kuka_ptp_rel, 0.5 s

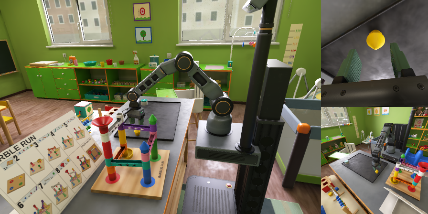R joints -8 35 94 1 51 -68, 548 69 88, 0 1 -100, 97 -25 -1, 54. Torso joints 444. Base. Camera 144 996 624, 24 -89 -40, -97 -24 -4

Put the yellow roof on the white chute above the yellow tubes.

PTP_REL {A1 0.18, A2 1.18, A3 -0.10, A4 0.01, A5 -1.06, A6 -0.19}
